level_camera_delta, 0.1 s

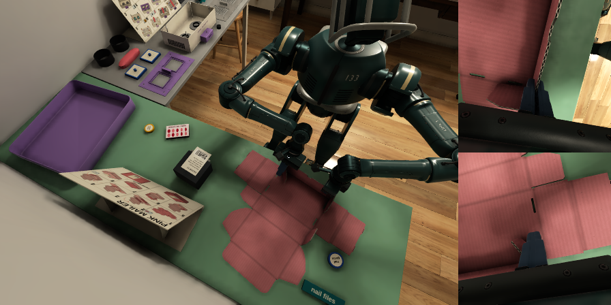R 176 883 369, -27 91 -32, -78 -1 62, 0. L 352 884 291, 1 100 -2, 63 1 78, 3. Base. Camera 1720, -3 88 47, 100 4 0

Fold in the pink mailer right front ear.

R528500499499500500500 L500501501500501499498 B500500500
